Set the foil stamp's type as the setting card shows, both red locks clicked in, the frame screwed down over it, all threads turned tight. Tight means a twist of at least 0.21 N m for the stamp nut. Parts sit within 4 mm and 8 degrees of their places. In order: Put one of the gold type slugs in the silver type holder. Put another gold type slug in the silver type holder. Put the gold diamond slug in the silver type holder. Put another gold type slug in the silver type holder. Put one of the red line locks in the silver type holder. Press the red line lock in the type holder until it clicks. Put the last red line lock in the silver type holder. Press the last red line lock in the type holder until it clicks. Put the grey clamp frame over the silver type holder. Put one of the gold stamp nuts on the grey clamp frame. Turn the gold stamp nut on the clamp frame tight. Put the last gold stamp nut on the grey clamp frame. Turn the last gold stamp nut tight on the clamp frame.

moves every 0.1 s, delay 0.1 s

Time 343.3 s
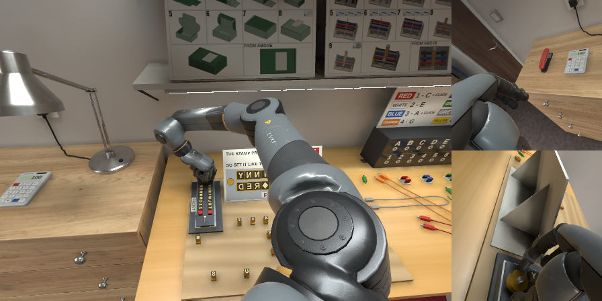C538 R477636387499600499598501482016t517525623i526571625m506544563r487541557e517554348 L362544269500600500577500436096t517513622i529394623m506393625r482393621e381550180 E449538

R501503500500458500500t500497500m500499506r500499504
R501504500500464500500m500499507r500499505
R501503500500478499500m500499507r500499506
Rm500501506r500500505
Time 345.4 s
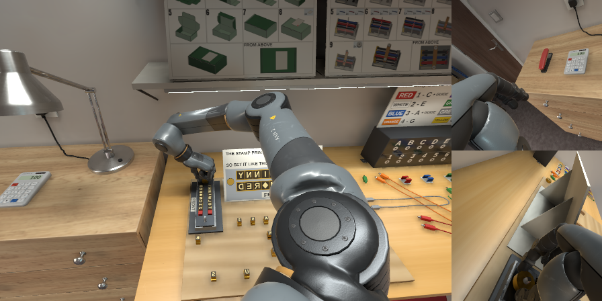C538 R477637387499600500600501500007t513531622i525565624m506544569r487540560e520551347 L362543269500600500577500436096t517513622i529394623m506393625r482393621e381549179 E449538

Rm500500497r500501498
hold
Rt506524492i498475490
Rt502508498i499491498m500500501
Rt500499500i500501500r500499501
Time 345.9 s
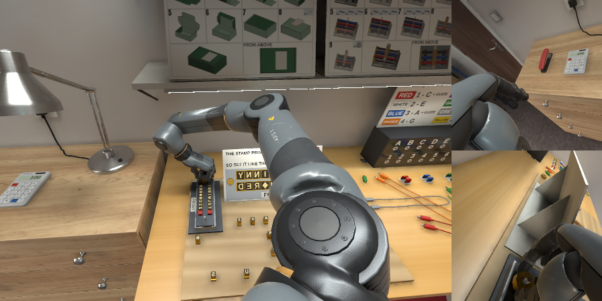C538 R477637387499600500600501498008t514530623i525565624m506544565r487541558e519552347 L362543269500600500577500436096t517513622i529394623m506393625r482393621e381549179 E449538

R500499495t500499500i500501500
Rt500499500i500501500m500500501
Rt499499499i500501499
Rt500493500i500504500m500500502r500500501
